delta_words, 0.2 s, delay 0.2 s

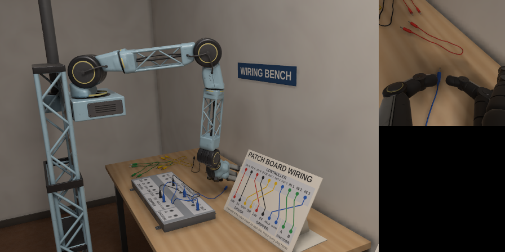R 149 705 1648, 32 70 64, 94 -13 -32, 16, tips 0 -21 158, 30 125 157, 0 18 160, -30 124 157. Base. Camera 765, -1 24 97, 100 5 0

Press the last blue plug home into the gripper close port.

R right 1 down 27 tipaway 1 cw 3 tipright 1 close 1t500501500i500500500m500500500r500500500 B500500500
